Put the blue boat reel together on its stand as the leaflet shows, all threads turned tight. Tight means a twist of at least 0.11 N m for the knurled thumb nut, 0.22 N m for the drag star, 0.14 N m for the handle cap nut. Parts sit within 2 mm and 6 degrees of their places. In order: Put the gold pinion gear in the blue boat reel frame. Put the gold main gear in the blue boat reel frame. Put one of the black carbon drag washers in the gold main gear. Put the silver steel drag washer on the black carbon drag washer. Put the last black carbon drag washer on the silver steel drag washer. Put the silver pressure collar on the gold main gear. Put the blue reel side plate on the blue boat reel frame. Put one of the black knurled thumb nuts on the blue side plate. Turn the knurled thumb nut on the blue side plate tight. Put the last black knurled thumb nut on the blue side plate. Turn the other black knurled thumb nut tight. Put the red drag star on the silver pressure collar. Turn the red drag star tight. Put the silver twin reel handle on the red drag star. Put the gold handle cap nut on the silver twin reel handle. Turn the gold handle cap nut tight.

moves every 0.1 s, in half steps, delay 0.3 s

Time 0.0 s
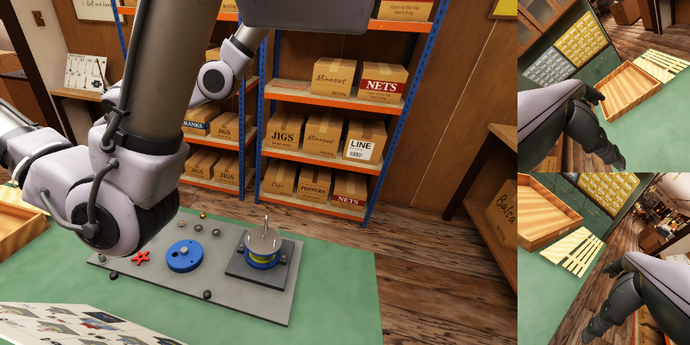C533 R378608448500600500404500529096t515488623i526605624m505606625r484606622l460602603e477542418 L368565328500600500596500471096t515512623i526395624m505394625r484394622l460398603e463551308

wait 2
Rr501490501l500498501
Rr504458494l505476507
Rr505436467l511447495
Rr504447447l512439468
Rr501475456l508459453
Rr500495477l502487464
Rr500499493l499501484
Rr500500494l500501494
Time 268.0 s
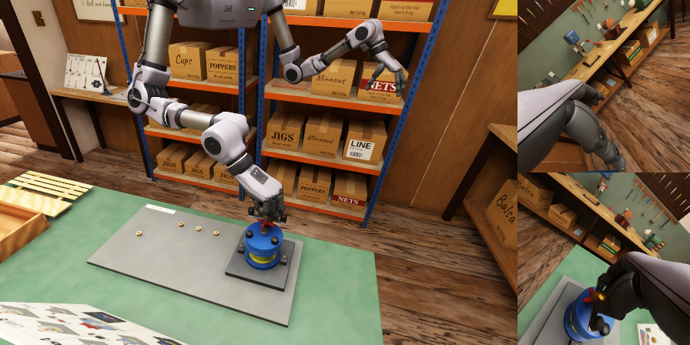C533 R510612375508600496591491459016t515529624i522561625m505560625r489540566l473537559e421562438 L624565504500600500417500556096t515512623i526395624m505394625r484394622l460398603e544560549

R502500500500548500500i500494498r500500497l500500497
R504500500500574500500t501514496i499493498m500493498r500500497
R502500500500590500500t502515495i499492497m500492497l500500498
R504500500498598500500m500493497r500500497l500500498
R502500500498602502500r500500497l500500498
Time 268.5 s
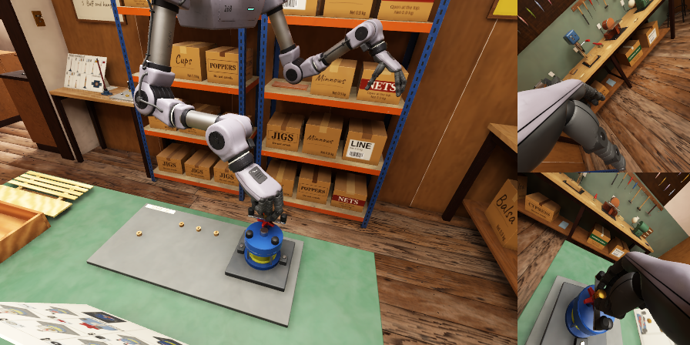C533 R509613375507600495578492438012t515533624i522561625m505559625r489540563l473537557e424564443 L624565504500600500417500556096t515512623i526395624m505394625r484394622l460398603e544560549

R502500500498602502500l500500498
R502500498498598502500r500501498l500501498
R502500498500602502500
R502500498500602502500
R502500498500600502500t502516495i499494498r500501499l500501498
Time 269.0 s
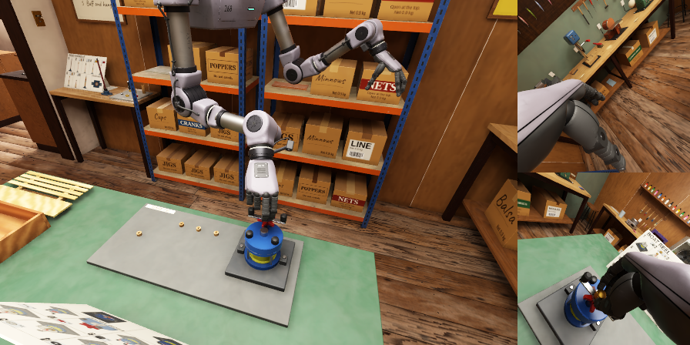C533 R509613376500600492498492400012t515533624i522560625m505558625r489540558l473537554e446568459 L624565504500600500417500556096t515512623i526395624m505394625r484394622l460398603e544560549

R500498498500596502500t501512497i500495499m500495498l500501499
R500498498500584502500t501504499i500498499m500498499l500500499
R500498498500560502500t500499500i500500499m500500499r500499501l500499501
R498496500502512502500i500501500m500500499
R500494500502464502500t501499500i500501500m500501500
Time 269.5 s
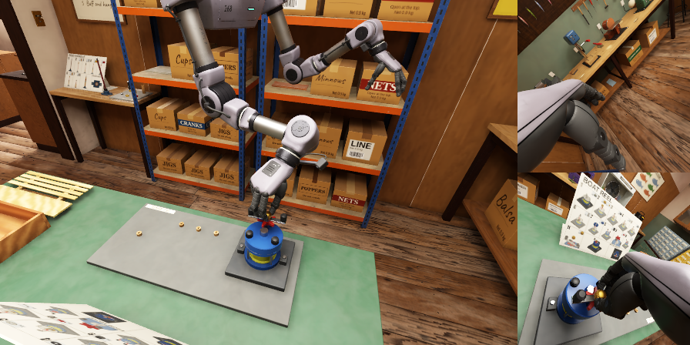C533 R510613375494600495420492441012t515532624i522560625m505559625r488541557l473539552e471564449 L624565504500600500417500556096t515512623i526395624m505394625r484394622l460398603e544560549

R500496502500428500500i500502500
R498496502500408500500t500498499i500502500m500502500
R496496502500402500500t500498500m500502500
R498496500500400500500i500500501
R498498500500402500500i500501500m500503500r500500503l500500503
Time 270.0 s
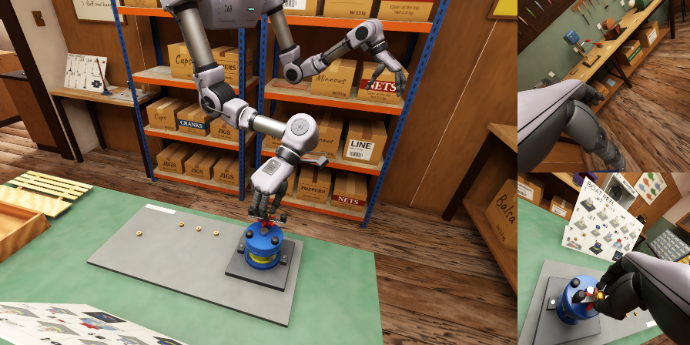C533 R510612375494600494427491432016t515530624i522562624m505561625r488540558l473538553e470564450 L624565504500600500417500556096t515512623i526395624m505394625r484394622l460398603e544560549

R498498500500400498500i500501500r500499505l500499505
R498500500500398498500i500502500m500503500r500499506
R498500500500398498500r500500505l500500504
R498502500500400498500m500501501
R498506498500406498500t500502500m500499500r500501502
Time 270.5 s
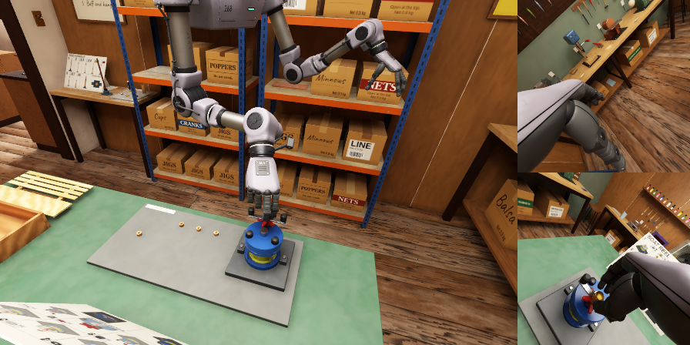C533 R510611375501600492519492402021t515528624i522564625m505564625r489540562l473537556e447568459 L624565504500600500417500556096t515512623i526395624m505394625r484394622l460398603e544560549

R498508498502418496500t500505500i500497500m500496500r500500501l500500501
R500506500502438496500m500495500
R500504500502464498500t500499500i500496500
Rt500499500i500496500m500496500
Rt500501500i500499501m500499500
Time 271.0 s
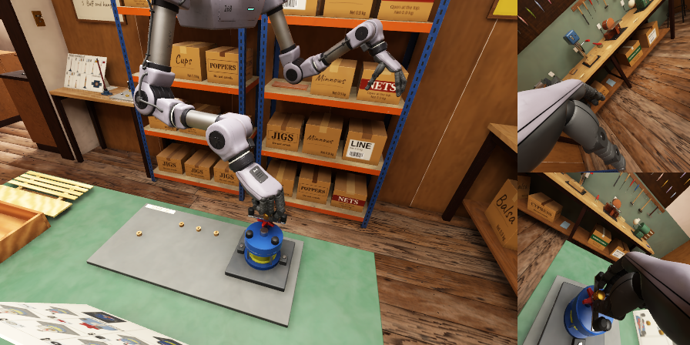C533 R509612375506600494583492445020t515530624i522565625m505564625r489540566l473538559e424564443 L624565504500600500417500556096t515512623i526395624m505394625r484394622l460398603e544560549

R500500500t501508498i500499499m500498499r500500499l500500499
R500500500500504500500t501510498i500499499m500498499r500500497l500500497
R500500500500524500500
R502500500500548500500t500509498i500497499m500497499r500500497
R504500502500572500500t500510497i500495499m500496498r500500497l500500498
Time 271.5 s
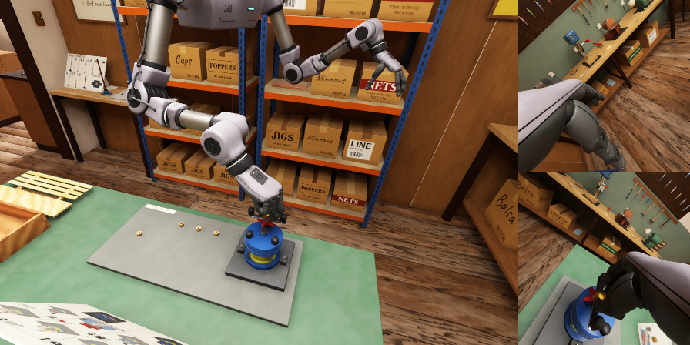C533 R509613375508600496590491458014t515531624i522561625m505560625r489540566l473537559e421562438 L624565504500600500417500556096t515512623i526395624m505394625r484394622l460398603e544560549

R504500500500592500500t501512497m500495498l500500498
R504500500498598500500t502513496i500494498m500494497r500500497l500500498
R502500500498598502500t503515495r500501497l500500498
R504500500498600502500t503516495i499493498m500494497l500501498
R504500498498600502500r500501497l500501498
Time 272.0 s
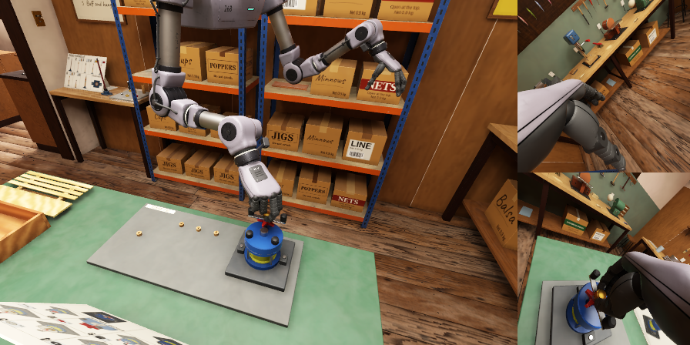C533 R509613375505600494551492414013t514532624i522561625m505559625r489540561l473537555e432566452 L624565504500600500417500556096t515512623i526395624m505394625r484394622l460398603e544560549

R502498498498600500500r500501498l500501498
R502498498500600500500
R502500498500600502500
R502500496500598504500t502511496i500495498m500495498r500501499l500501499
R500498498500584502500t501504499i500498499m500498499r500501500l500501500
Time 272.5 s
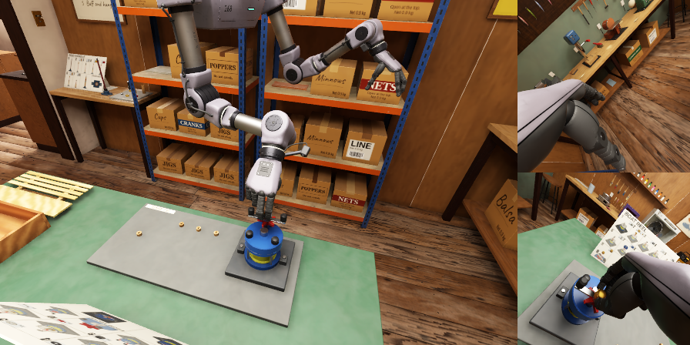C533 R509613376498600492461492408012t515533624i522561625m505559624r488542557l473538552e457567458 L624565504500600500417500556096t515512623i526395624m505394625r484394622l460398603e544560549

R500498498500560502500t500499500i500501500m500501500r500499500l500500501
R500496498502512502500r500499501l500499501
R500494500502462500500i500501500m500501500
R498494504500428500500t501500500i500502500
R498494502500410500500t500498500i500503500m500502500
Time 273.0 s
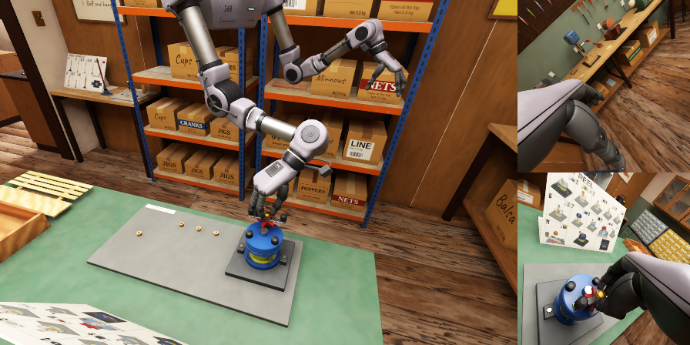C533 R510613375492600496411491456015t514531624i522561625m505561625r488542556l473539552e476561444 L624565504500600500417500556096t515512623i526395624m505394625r484394622l460398603e544560549

R498496500500402500500
R496496500498400500500t500498500m500503500r500500501l500500501
R496498502498398500500i500501500r500499504l500499504
R498500502500400500500m500502500r500499505l500499505
R498500498500400498500r500499506l500499505
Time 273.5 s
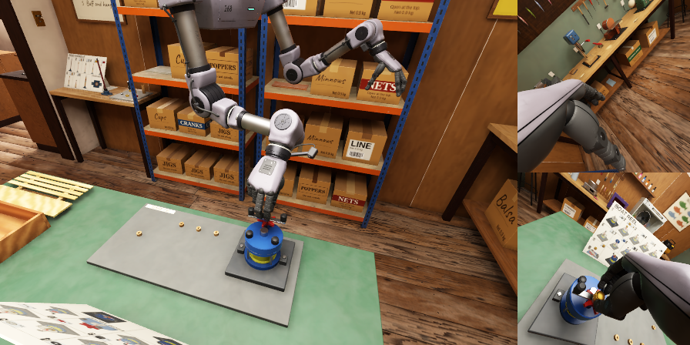C533 R510611375497600493464492407019t514529624i522564625m505563625r488541557l473538552e462566456 L624565504500600500417500556096t515512623i526395624m505394625r484394622l460398603e544560549

R498498498500402496500r500499505
R498502500500400498500l500500502
R500506500500402498500t500502500m500499500r500500502
R500506498500418498500t500505500i500496500m500496500
R500504498502438498500
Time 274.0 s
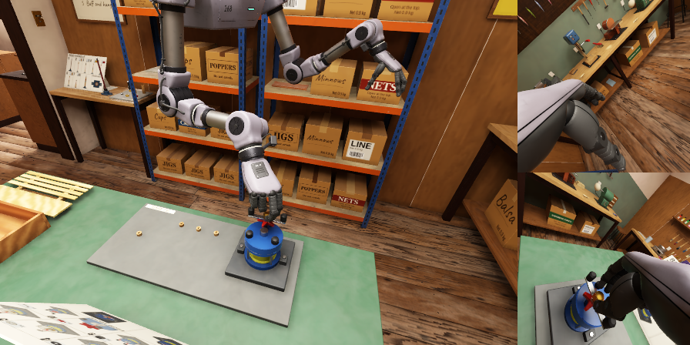C533 R509611375503600493546492411021t515529624i522565625m505565625r489540564l473537558e436567455 L624565504500600500417500556096t515512623i526395624m505394625r484394622l460398603e544560549

R500504500502464498500t501500500m500496500
Ri500496500m500496500
Rt500506499i500499500m500499500
Rt501514496i500496498m500497498r500500498l500501498
R500500500502504500500t501520494i500494498m500495497r500500497l500500497
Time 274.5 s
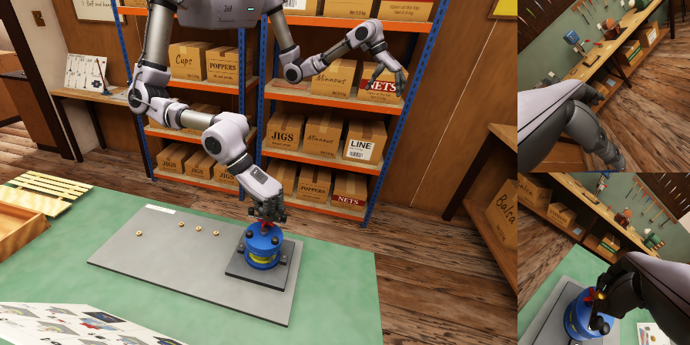C533 R509612375507600495590491458016t515530625i522562625m505561625r489540566l473537559e422562438 L624565504500600500417500556096t515512623i526395624m505394625r484394622l460398603e544560549

R500500500500524500500
R502500500500548500500i499492498m500494498r500500497l500500498
R502500500500572500500t502516495r500500497l500500498
R502500498500590500500l500500498
R504500500498600500500m500494497r500500497l500500498
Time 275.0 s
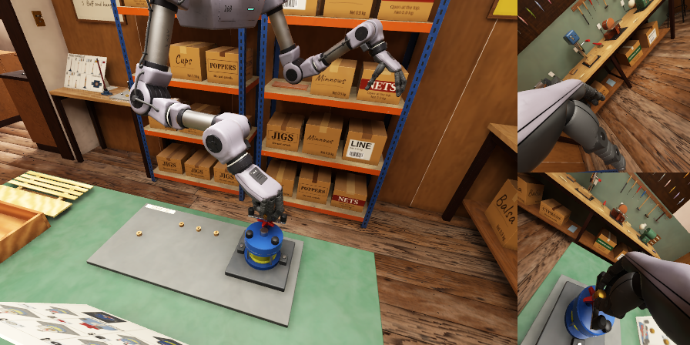C533 R509613376507600495585492448012t515533624i522561625m505560624r489540563l473537556e422563440 L624565504500600500417500556096t515512623i526395624m505394625r484394622l460398603e544560549

R502500498498600502500
R502500498498602502500r500501497l500501498
R502500498498600502500
R502500498498602502500
R502500498500602502500m500495498r500501499l500501499
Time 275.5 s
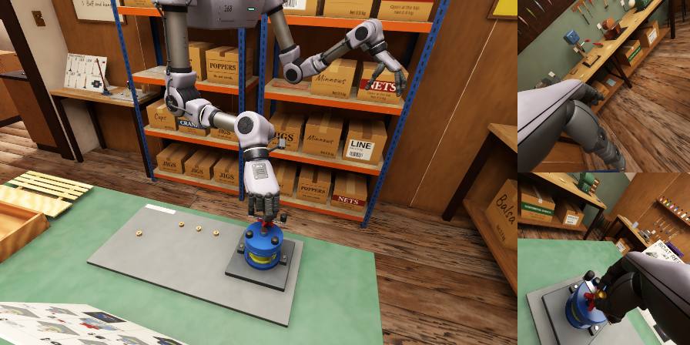C533 R509613376502600493517492402012t515533624i522560625m505559624r489540559l473538554e441568458 L624565504500600500417500556096t515512623i526395624m505394625r484394622l460398603e544560549

R500500498500602502500
R500500498500598502500t502513496i500495498m500496498
R500500498500584502500t501504499i500498499m500498499
R498498498500562502500t500499500i500501500m500500499r500499501l500499501
R498496500500512502500m500501500
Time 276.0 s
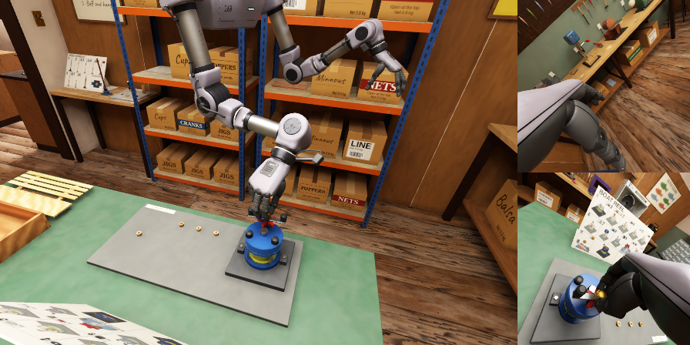C533 R510613375495600494431492428012t514533624i522560625m505559624r488542556l472539552e466565453 L624565504500600500417500556096t515512623i526395624m505394625r484394622l460398603e544560549

R500496500502462502500t501500500i500501500
R498496502502428502500t501500500i500502500m500501500
R498494502500410500500t500498500i500503500m500503500
R498494502500404500500t500498499
R498496502498402500500m500501500
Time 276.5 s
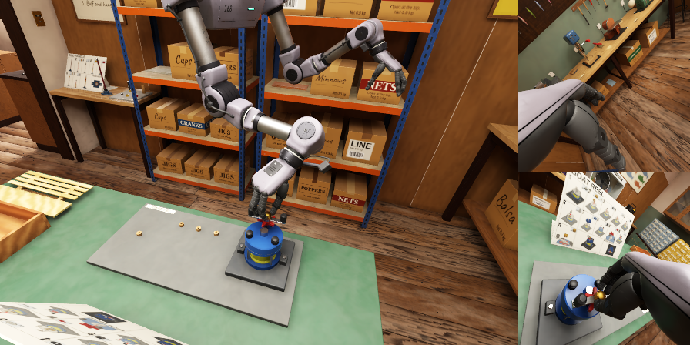C533 R510612375493600495422492438016t515530625i522562625m505561624r488541557l473538553e474562447 L624565504500600500417500556096t515512623i526395624m505394625r484394622l460398603e544560549

R498498500498400498500t500499500i500501500m500501501r500499503l500500503
R496500500500402498500i500501500m500501501r500499506l500499505
R496500500500398498500m500502501
R498500500500400498500r500500505l500500504
R500502500500402498500r500500503l500500502
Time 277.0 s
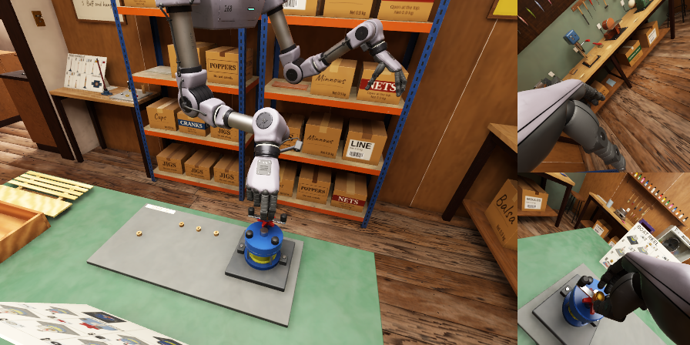C533 R510611375499600492501492400021t515528624i522564625m505564625r489540559l473538554e452568459 L624565504500600500417500556096t515512623i526395624m505394625r484394622l460398603e544560549

R500504498500402498500t500502500i500499500m500498500r500500503l500500502
R498506498500418498500t500505500i500496500m500495500
R498506500502438498500t500505500
R500504502502466498500t501500500i500496500m500495500
R502500500502488498500t501502500i500501500m500499500
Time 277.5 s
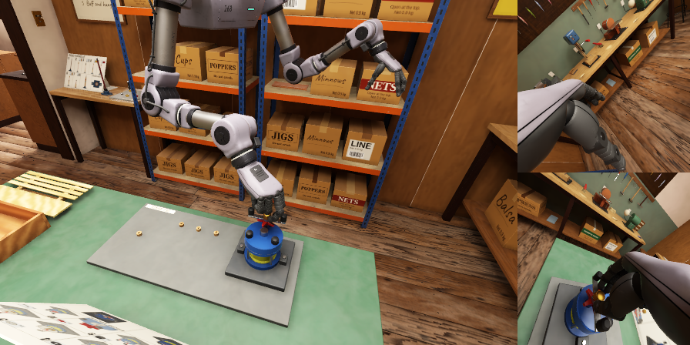C533 R509612375506600494580492440021t515529624i522565625m505564625r489540566l473537559e427565447 L624565504500600500417500556096t515512623i526395624m505394625r484394622l460398603e544560549

Rt501508498i500498499m500498499r500500499l500500499
Rt501515495i500495498m500496497r500500497l500500497
R500500500500504498500t500509497i500498499m500498498
R502500498500524498500t500509497i500497499m500497498r500500497
R502500498500548500500t501510497i500496499r500500497l500500498
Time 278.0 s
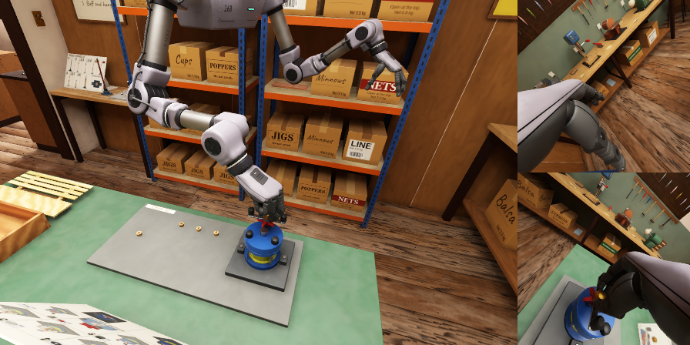C533 R509613376507600496591492459014t515531625i522561625m505560625r489540566l473537559e421562438 L624565504500600500417500556096t515512623i526395624m505394625r484394622l460398603e544560549

R504500500500572502500t501512497m500496499r500500497l500500498
R504500500500592502500t502514496i500495499m500495499r500500497l500500498
R504500500498600500500t502515495i500494498m500494498r500500497l500500498
R502500500498602500500t502516495l500501498
R502500498498600502500r500501497l500501498
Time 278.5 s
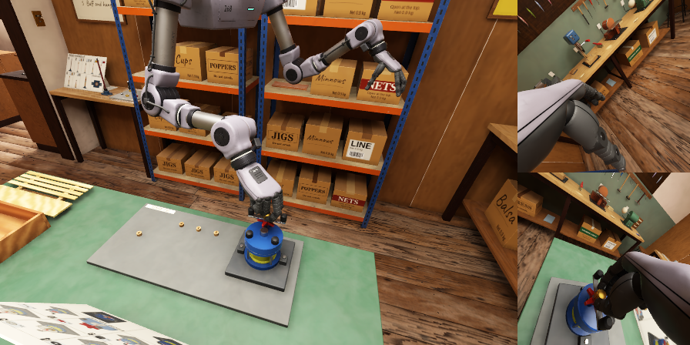C533 R509613376505600495566492425013t514532624i522561625m505559624r489540561l473537555e427565447 L624565504500600500417500556096t515512623i526395624m505394625r484394622l460398603e544560549

R504500498498600502500l500501498
R502500498498602502500
R502500498500598502500t503516495r500501499l500501499
R502500498500600502500
R500498498500598502500t502512497i500495499m500495498
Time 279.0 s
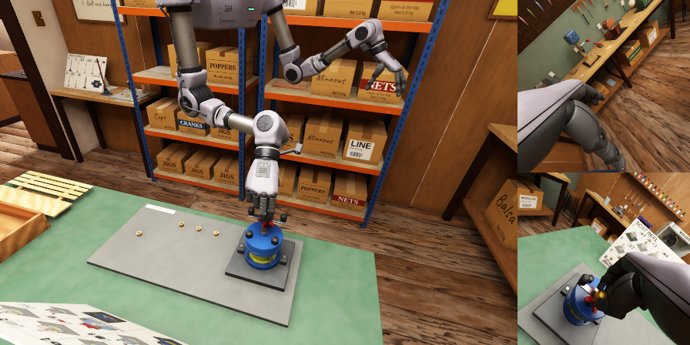C533 R510613375499600492479492403012t514533624i522560624m505559625r488541557l473539552e452568459 L624565504500600500417500556096t515512623i526395624m505394625r484394622l460398603e544560549

R500498498500584502500t501504499i500498499m500498499
R500498498500562502500t500499500i500500499m500501500r500499500l500499500
R498496498502512502500i500501500
R500494500502464502500t500499500i500501500
R498494502500428502500i500502501m500501500
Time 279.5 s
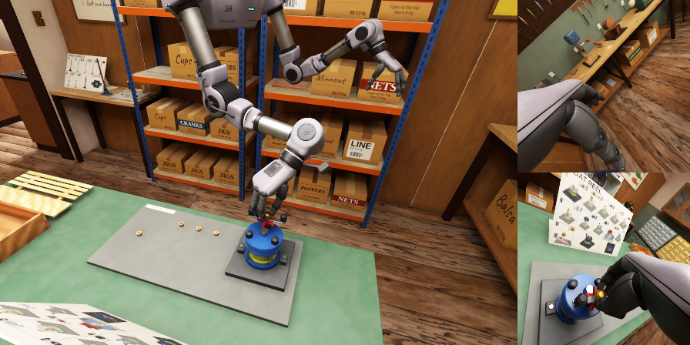C533 R510613375493600495413492451013t514532624i522561624m505560625r488542556l472539552e474562446 L624565504500600500417500556096t515512623i526395624m505394625r484394622l460398603e544560549

R498496502500410500500t500499500i500502500m500502500
R498496502500402500500i500501500
R498496502498400500500
R496498502498400500500t500499500m500502500r500500503l500500503
R496500500500402498500t501499500i500501501m500502500r500499505l500499505
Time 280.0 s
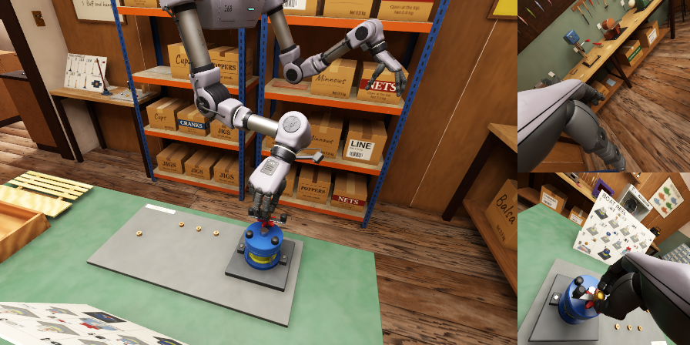C533 R510612375495600493448492415018t514530624i522563625m505562625r488541556l473538552e466565453 L624565504500600500417500556096t515512623i526395624m505394625r484394622l460398603e544560549

R498500498500400498500i500502501r500499506l500500506
R498500500500400498500t501499500r500499506l500499505
R498502500500400498500r500500505l500500503
R498504498500404498500t500502500i500498500m500499500
R498506498502418498500t500505500i500495500m500496500l500500501
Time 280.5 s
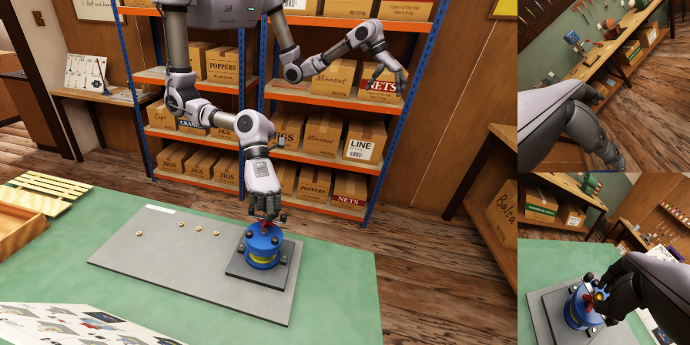C533 R510611375502600492538492408021t515529624i522564625m505565625r489540562l473538557e441568457 L624565504500600500417500556096t515512623i526395624m505394625r484394622l460398603e544560549

R500506500502438498500
R502504500502464498500t501500500i500495500m500496500
Rt501503499i500498499m500500499
Rt501510497i500496498m500498499r500501499l500500498
Rt501518495i500494498m500495498r500500497
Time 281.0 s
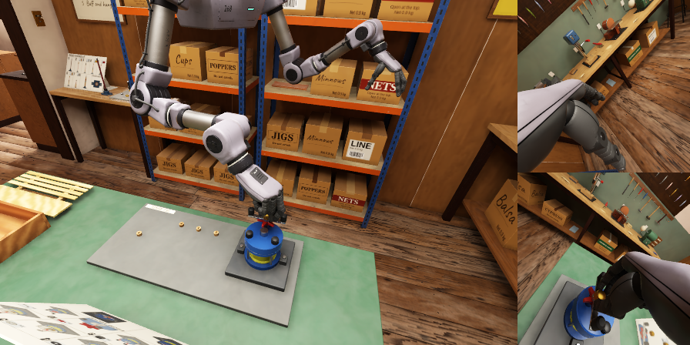C533 R509613375507600495590492457016t515530625i522561626m505561625r489540566l473537560e422562440 L624565504500600500417500556096t515512623i526395624m505394625r484394622l460398603e544560549

R500500500t501519494i499493498m500494498l500500497
Rt501517495i499492498r500500497
Ri499491497r500500497l500500498
R502500498500506500500m500495498l500500498
R502500500500528500500r500500497l500500498
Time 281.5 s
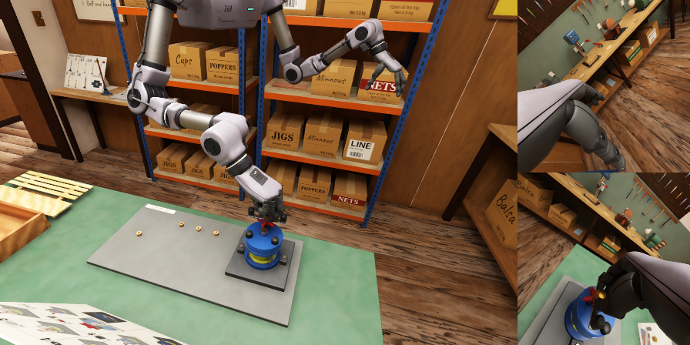C533 R509613375508600496591492459012t515532624i522560625m505559624r489540563l473537558e421562438 L624565504500600500417500556096t515512623i526395624m505394625r484394622l460398603e544560549

R502500500500554500500r500501497l500500498
R502500500500576500500
R502500500498592500500t503516495r500501498l500501498
R502500500498600502500
R502500500498600502500
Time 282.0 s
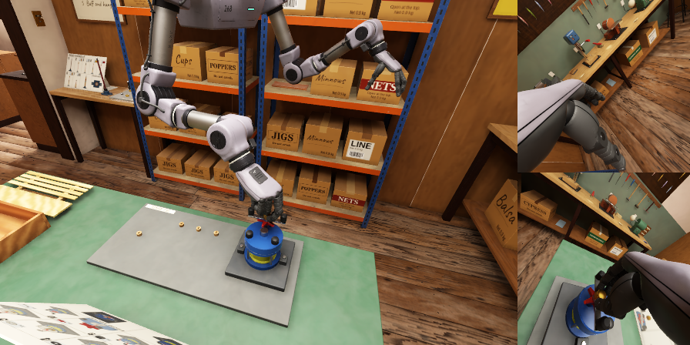C533 R509613376507600495580492440012t514532624i522560625m505559624r489540559l473537554e425564444 L624565504500600500417500556096t515512623i526395624m505394625r484394622l460398603e544560549

R502500500498600502500r500501499l500501499
R502500500498602502500
R502500498500602502500
R502500498500600502500t504516495m500494497r500501499l500501499
R500500498498602502500
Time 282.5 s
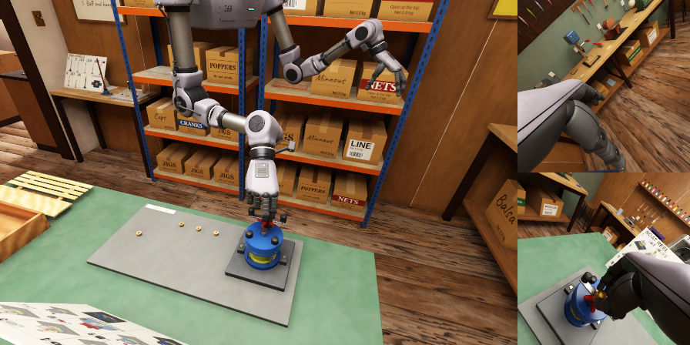C533 R510613375500600492494492401012t514533624i522560625m505559624r488542557l473539552e447568459 L624565504500600500417500556096t515512623i526395624m505394625r484394622l460398603e544560549

R500500500498596502500t503511497i500495498m500496498
R500498500500582502500t501502500i500499500m500499500r500499500
R500498500502552502500t500499500i500501500m500501500r500499501l500499501
R498496500502502502500
R500494502500456500500t501499500i500501500m500501500
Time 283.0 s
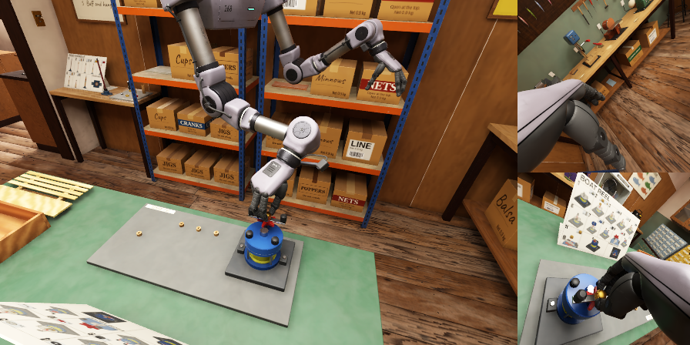C533 R510613375494600494422492437012t513533624i522560625m505560624r488543556l472540551e472563449 L624565504500600500417500556096t515512623i526395624m505394625r484394622l460398603e544560549

R498494504500424500500i500501500m500501500
R498494502500408500500t500498500i500503500m500503500
R498496500500402500500m500502500
R498496500498400500500t500498500i500503500r500499502l500500501
R498498500498402500500t501499500m500501501r500499505l500499504
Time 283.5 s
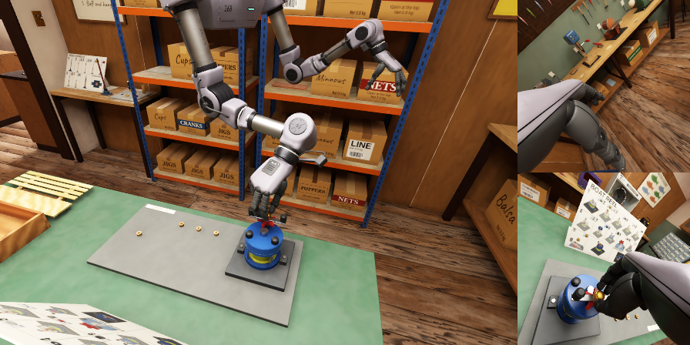C533 R510612375494600494436492424017t513530624i522562625m505562625r488542557l473539552e469564451 L624565504500600500417500556096t515512623i526395624m505394625r484394622l460398603e544560549

R498500500500400498500r500499505l500499505
R498498500500402498500t501500500m500502501r500499506l500499505
R498498500500400498500t501500500m500501500r500499505l500499504
R498504500500400498500
R498506498500406498500t501503500i500497500m500497500r500500502
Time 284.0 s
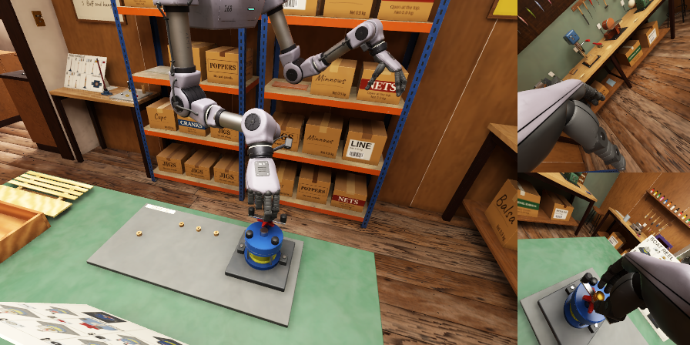C533 R510611375501600492524492403022t514528624i522565625m505564625r489541561l473538556e445568458 L624565504500600500417500556096t515512623i526395624m505394625r484394622l460398603e544560550

R498506498500422498500t500505500i500495500m500495500
R500504500502442496500t500505500i499495500m500495500
R500502500502470498500t500499500i499494500m500494500
Rt501505499i500498499m500498499
Rt501511497i500495498m500497498r500500498l500501498
